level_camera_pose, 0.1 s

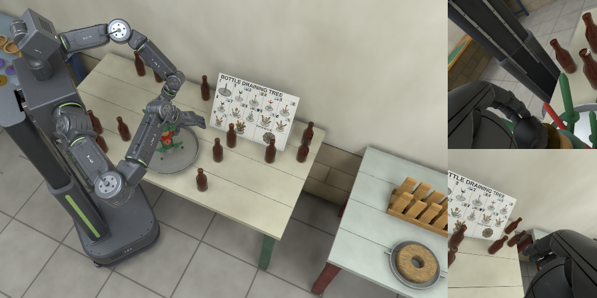R -146 1198 868, 0 100 0, 88 0 47, 81, tips 13 -10 103, 18 89 104, 3 90 105, -11 90 102, -24 88 86. L -309 1420 1115, 0 100 1, 87 -1 49, 41, tips 12 -11 105, 20 -65 106, 6 -65 106, -8 -36 47, -18 -35 43. Base. Camera 1727, -1 84 54, 100 1 0
R463800467500600500588500547081t500500500i500500500m500500500r500500500l500500500 L423855529500600501587499549041t500500500i500500500m500500500r500500500l500500500 B500500500

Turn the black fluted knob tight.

L423855529500600500546500589050t500503499i499494499m500495499r500502506l500501505
